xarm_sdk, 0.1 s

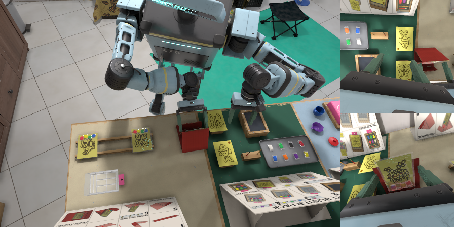R 444 129 79, 82 33 -47, 38 -92 1, 106. L 426 303 182, 30 5 -95, 14 -99 -1, 74. Base. Camera 946 73 969, -52 -6 -85, -21 98 6
right.set_servo_cartesian([444.3, 129.4, 78.5, 178.9, -61.8, 23.5])
right.set_gripper_position(819)
left.set_servo_cartesian([426.1, 303.3, 181.6, -179.5, -17.8, 8.1])
left.set_gripper_position(572)
base.move(0.0, 0.0, 0.0)

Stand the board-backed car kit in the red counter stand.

right.set_servo_cartesian([428.6, 120.4, 86.3, 178.7, -57.2, 23.7])
left.set_servo_cartesian([426.2, 303.3, 181.5, -179.5, -17.8, 8.0])
base.move(-0.2, 0.0, 0.0)
